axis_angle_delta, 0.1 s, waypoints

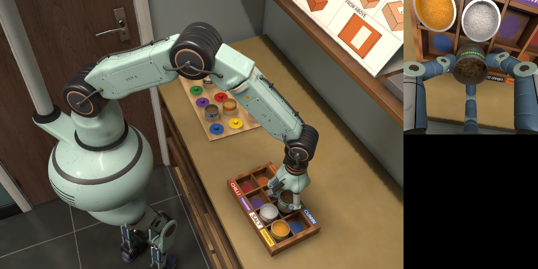R 177 -567 95, 0 0 -100, 69 72 0, 48, tips 0 -32 146, 28 15 146, -27 16 146. Base. Camera -447 -759 1090, 51 42 -75, 60 -80 -4

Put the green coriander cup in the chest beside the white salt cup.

position: 0.0 0.0 -2.1; rotation: 0.14 -0.13 -0.98 0.7; gripper: 3.4; thumb: 0.0 1.6 -0.5; index: -1.9 -1.2 -0.8; middle: 2.0 -1.0 -0.8
base: 0.0 0.0 0.0
